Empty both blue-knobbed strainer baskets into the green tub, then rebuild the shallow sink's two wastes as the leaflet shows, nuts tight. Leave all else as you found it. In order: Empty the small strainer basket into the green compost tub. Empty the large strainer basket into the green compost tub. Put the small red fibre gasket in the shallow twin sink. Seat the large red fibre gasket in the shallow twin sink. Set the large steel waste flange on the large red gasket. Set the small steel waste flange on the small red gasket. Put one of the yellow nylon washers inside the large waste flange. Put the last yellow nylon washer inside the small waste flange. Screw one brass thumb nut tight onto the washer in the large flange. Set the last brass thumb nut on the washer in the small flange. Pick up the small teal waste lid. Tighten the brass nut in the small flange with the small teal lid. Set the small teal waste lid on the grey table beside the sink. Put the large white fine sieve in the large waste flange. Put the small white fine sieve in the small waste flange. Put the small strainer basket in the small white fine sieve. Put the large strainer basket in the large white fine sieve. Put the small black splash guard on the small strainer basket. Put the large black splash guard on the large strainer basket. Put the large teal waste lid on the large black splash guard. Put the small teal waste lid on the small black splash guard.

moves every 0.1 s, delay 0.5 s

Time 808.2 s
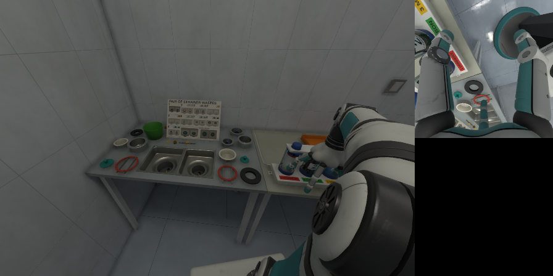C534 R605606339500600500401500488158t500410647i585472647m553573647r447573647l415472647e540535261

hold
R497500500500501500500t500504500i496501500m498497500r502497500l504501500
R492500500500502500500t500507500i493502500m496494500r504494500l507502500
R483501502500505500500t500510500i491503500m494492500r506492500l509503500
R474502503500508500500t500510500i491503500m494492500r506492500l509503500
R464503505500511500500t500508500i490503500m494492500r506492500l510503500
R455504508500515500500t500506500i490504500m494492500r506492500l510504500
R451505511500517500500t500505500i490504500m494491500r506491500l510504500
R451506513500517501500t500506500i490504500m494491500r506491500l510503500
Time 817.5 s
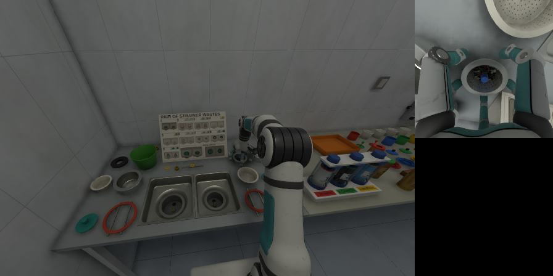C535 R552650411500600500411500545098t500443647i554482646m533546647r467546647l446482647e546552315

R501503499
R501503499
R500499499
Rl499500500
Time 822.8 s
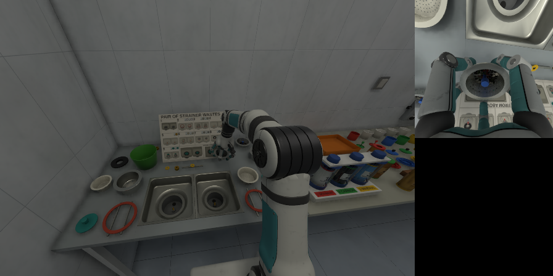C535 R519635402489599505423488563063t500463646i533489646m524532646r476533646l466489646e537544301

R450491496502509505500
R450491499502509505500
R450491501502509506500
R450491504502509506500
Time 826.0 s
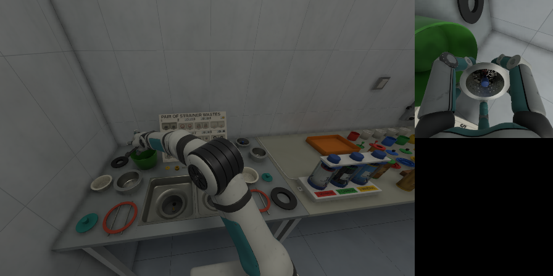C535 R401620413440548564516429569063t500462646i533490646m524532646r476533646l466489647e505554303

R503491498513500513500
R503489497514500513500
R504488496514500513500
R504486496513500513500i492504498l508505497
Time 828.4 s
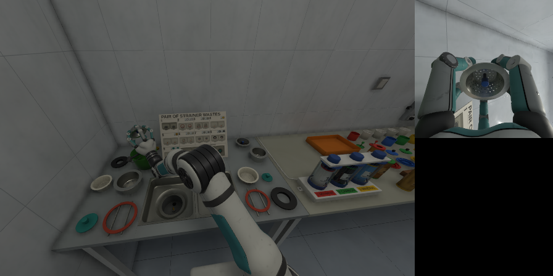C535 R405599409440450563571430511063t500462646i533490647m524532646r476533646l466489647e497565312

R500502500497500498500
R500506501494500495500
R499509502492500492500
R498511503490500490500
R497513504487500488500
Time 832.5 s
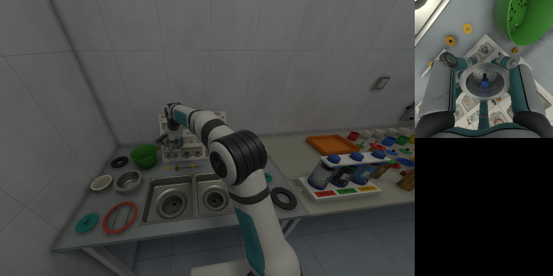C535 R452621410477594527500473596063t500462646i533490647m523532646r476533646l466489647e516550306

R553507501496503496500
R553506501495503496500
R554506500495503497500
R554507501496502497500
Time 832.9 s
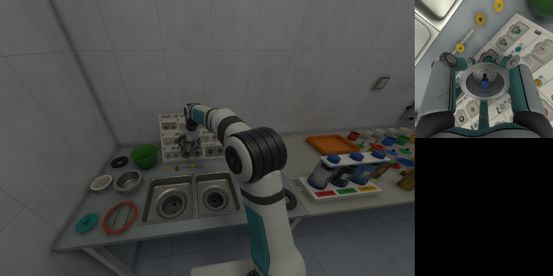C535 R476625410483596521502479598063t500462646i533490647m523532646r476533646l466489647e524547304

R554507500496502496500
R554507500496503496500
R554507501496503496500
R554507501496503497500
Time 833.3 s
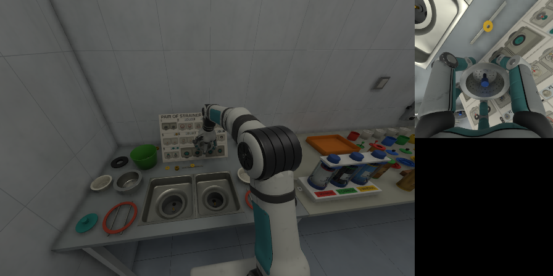C535 R499628411488598515506486599063t500462646i533490647m523532646r476533646l466489647e531546304

R553507500496503497500
R551508500496502496500
R542512501497502497500
R531518501497502498500
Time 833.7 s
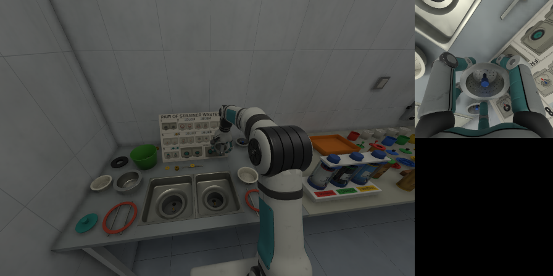C535 R523632411493599509509492599063t500462646i533490647m523532646r476533646l466489647e537546306

R517524500498501498500
R506527499
R501522498500500499500
R500515499
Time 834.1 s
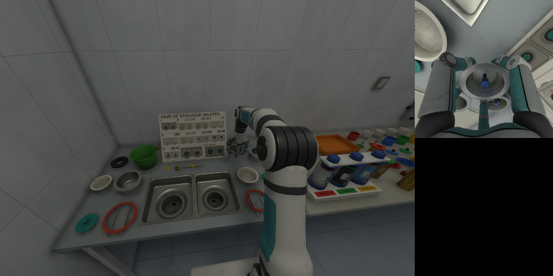C535 R546636411498600503512497599063t500462646i533490647m523532646r476533646l466489647e543548310

R499511499
R500509499
R500505499
hold
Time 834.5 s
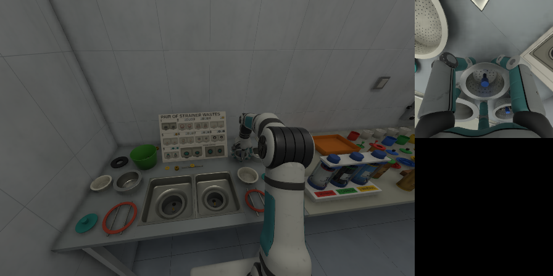C535 R552647411500600500514500599063t500462646i533490647m523532646r476533646l466489647e546551314

hold
hold
hold
hold
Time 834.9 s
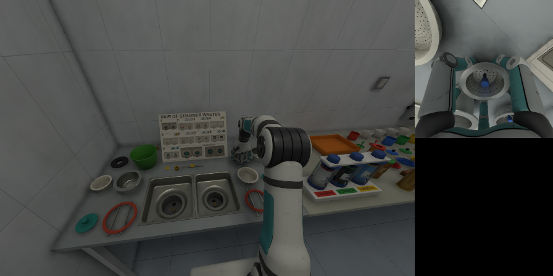C535 R552652411500600500514500599063t500462646i533490647m523532646r476533646l466489647e546552316

hold
R500499500
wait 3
Rt500501500i496502499m497496499r504496499l505503499
Rt500501500i499500500m500499500r500499500l501500500
Rt500499500i501500500m500501500r500501500l499500500
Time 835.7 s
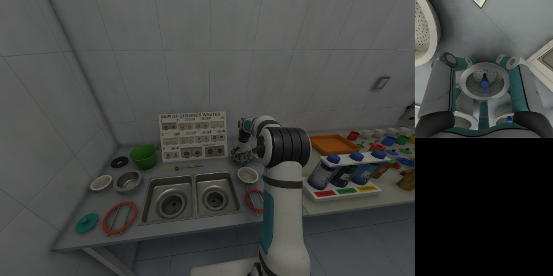C535 R552652411500600501514499599063t500462646i533490647m523532646r476533646l466489647e546553316

Rm500501500r500501500
Rt500499500i501500500r500501500l499500500
Rt500498500i501500500m500501500r499501500l499500500
Rt500494500i505498500m503504500r497504500l495498500
Rt500491500i511496500m506508500r495507500l490496500
Rt500490500i514495500m507509500r494508500l488496500
Rt500489500i514495500m507509500r494509500l487496500
Rt500491500i511496500m505507500r495507500l490497500
Rm502503500
Rt500498500r499501500
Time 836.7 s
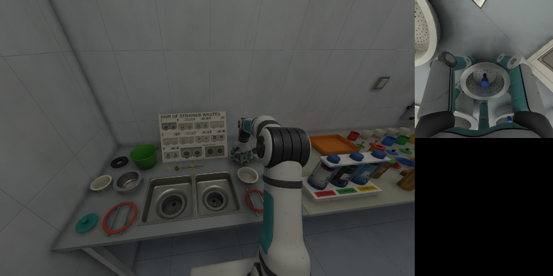C535 R552652411500600500514499599070t500458646i536489647m525535647r474536647l463488647e546553316

hold
hold
hold
R501499500
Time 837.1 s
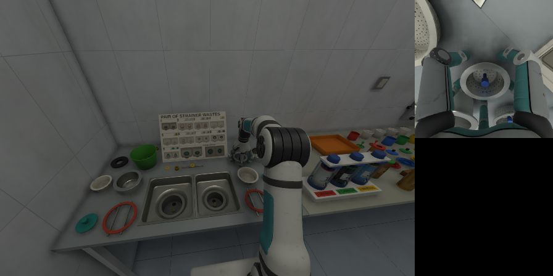C535 R552652411500600500514499599095t500445646i551483647m533545647r467545647l449484647e546553316

hold
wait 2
R500497499
R500492499e500493501
R501485499e500485501
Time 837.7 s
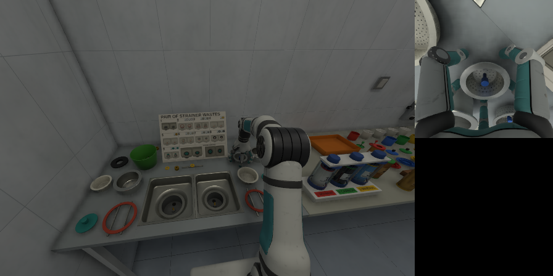C535 R552652412500600501514499599098t500443646i554482647m533546647r466547647l446483647e546553316

R501478499e500480501
R501474499e500479500
R500474499e500479500
R500477499e500480501
R500479499e500481501
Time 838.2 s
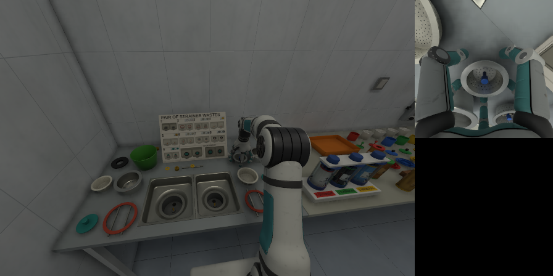C535 R552652412500600501514499599098t500443646i554482647m533546647r466547647l446483647e546554316

R501480499e500481501
R501480499e500481501
R501479499e500481501
R500481499e500482502
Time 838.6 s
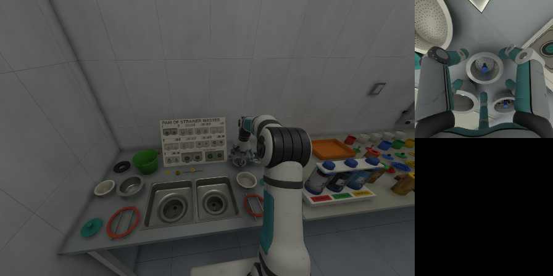C535 R552650412500600500514499599098t500443646i554482647m533546647r466547647l446483647e546553316

R500486499e500483503
R500493499e500490503
R501498499
hold
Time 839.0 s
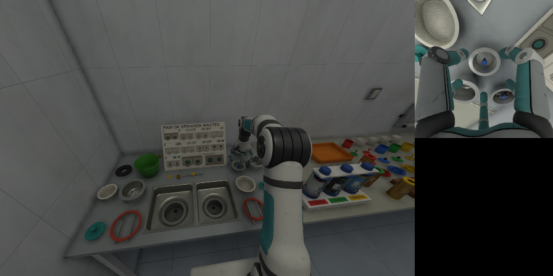C535 R552650412500600500514499599098t500443646i554482647m533546647r466547647l446483647e546553316

hold
hold
R497497496
R493496492
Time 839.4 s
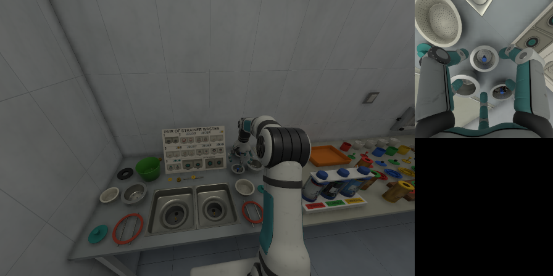C535 R552652412500600500514500599098t500443646i554482647m533546647r466547647l446483647e546553316

R486493486
R480492480
R477490477
R477491478
R484493484
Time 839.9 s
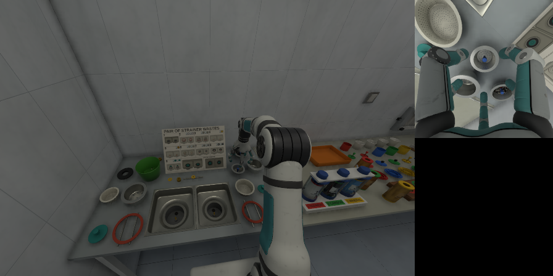C535 R551652411500600500514500599098t500443646i554482647m533546647r466547647l446483647e545552315

R491496490
R496498495
hold
hold
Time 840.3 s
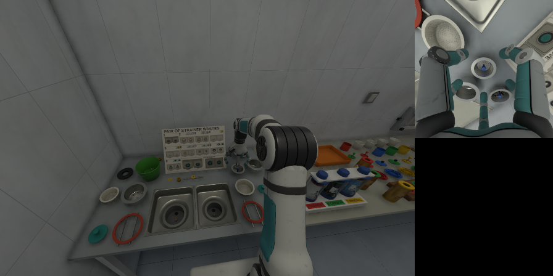C535 R543649404500600501514499599098t500443646i554482647m533546647r466547647l446483647e542547308

hold
B503501500
B513505500
B525509500
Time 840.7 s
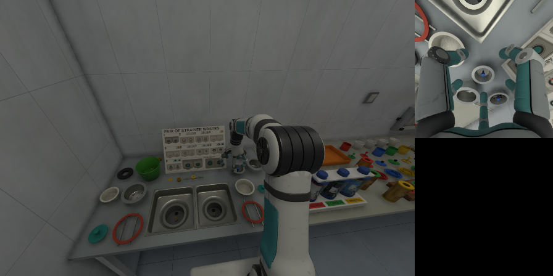C535 R538647399500600501514499599098t500443646i554482647m533546647r466547647l446483647e541545304

B531511500
B527509500
B516506500
hold
hold
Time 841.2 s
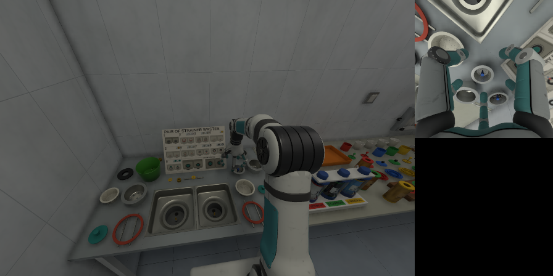C534 R538647399500600501514499599098t500443646i554482647m533546647r466547647l446483647e540545306

hold
hold
hold
hold
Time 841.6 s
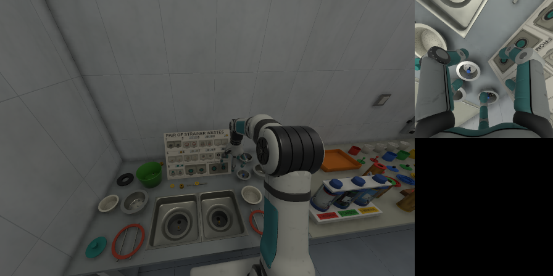C535 R538648398500600500514500599098t500443646i554482647m533546647r466547647l446483647e542545303

hold
hold
R502495499t500496500i503499500m502503500r499502500l496498500
R504491499500499500500t500493500i506498500m504506500r496505500l493497500
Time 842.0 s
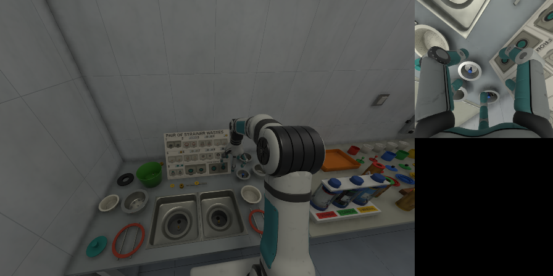C535 R538647399500600501514499599098t500443646i554482647m533546647r466547647l446483647e541545305

R513493497500498500500t500492500i508498500m505507500r495507500l492497500
R522498496500497500500
R531504499500496500500t500497500l497499499
R536509505500496500500
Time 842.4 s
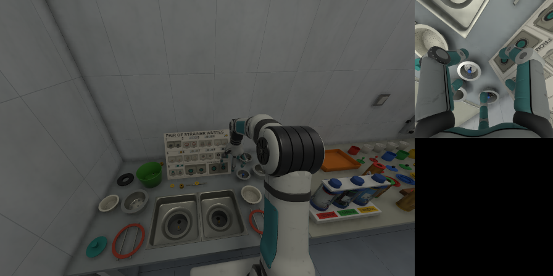C535 R538647399500600500514499599098t500443646i554482647m533546647r466547647l446483647e541545304

R533511518500495500500
R527511531500495500500
R522512540500495500500
R520512543500495500500
